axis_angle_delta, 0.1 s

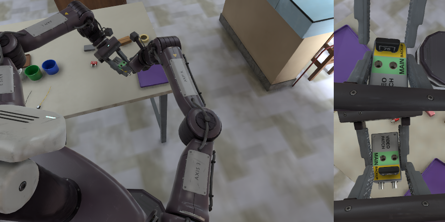R 566 281 182, -1 73 -68, 100 1 0, 47. L 560 308 152, 0 -73 -69, -100 0 0, 50. Camera 109 -178 859, 44 25 -86, 52 -85 1

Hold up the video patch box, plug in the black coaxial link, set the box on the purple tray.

right position: 0.0 -0.1 0.0; gripper: 0.7
left position: 0.0 0.0 0.0; gripper: 4.0
